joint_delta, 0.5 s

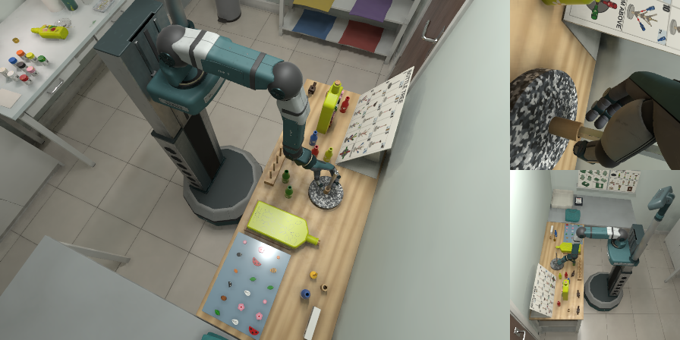R joints 0 84 94 -54 -60, 630 -26 80, 50 -53 -69, 73 69 0, 29, tips 15 24 124, 21 68 125, 4 69 125. Torso joints 858. Base. Camera 569 -488 1163, -21 34 -91, 91 41 -6

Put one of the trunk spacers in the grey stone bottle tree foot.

R500490514485488489t500506500i500495500m500493500
